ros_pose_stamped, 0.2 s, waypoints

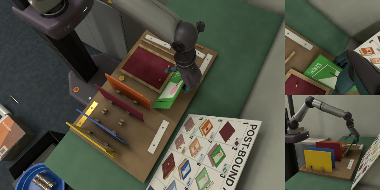R 704 16 121, -33 2 -94, 94 -3 -33, 66, tips -4 -21 116, 21 59 126, 4 60 125, -12 60 122, -28 89 109. Base. Camera 741 -293 702, -21 27 -94, 84 53 -4
pose: {position: {x: 0.7045, y: 0.0155, z: 0.1207}, orientation: {x: -0.707, y: -0.686, z: 0.115, w: 0.123}}
gripper: {position: 0.0657}
thumb: {thumb_x: -0.0038, thumb_y: -0.0212, thumb_z: 0.1157}
index: {index_x: 0.0211, index_y: 0.0593, index_z: 0.1258}
middle: {middle_x: 0.0037, middle_y: 0.0595, middle_z: 0.1249}
ring: {ring_x: -0.0123, ring_y: 0.0601, ring_z: 0.1220}
little: {little_x: -0.0277, little_y: 0.0894, little_z: 0.1092}
base: {forward: 0.0000, left: 0.0000, turn_left: 0.000}

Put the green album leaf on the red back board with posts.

pose: {position: {x: 0.6883, y: 0.0141, z: 0.1225}, orientation: {x: -0.706, y: -0.685, z: 0.121, w: 0.128}}
gripper: {position: 0.0659}
thumb: {thumb_x: -0.0039, thumb_y: -0.0214, thumb_z: 0.1155}
index: {index_x: 0.0217, index_y: 0.0597, index_z: 0.1254}
middle: {middle_x: 0.0037, middle_y: 0.0601, middle_z: 0.1251}
ring: {ring_x: -0.0123, ring_y: 0.0594, ring_z: 0.1223}
little: {little_x: -0.0282, little_y: 0.0902, little_z: 0.1085}
base: {forward: 0.0000, left: 0.0001, turn_left: 0.000}
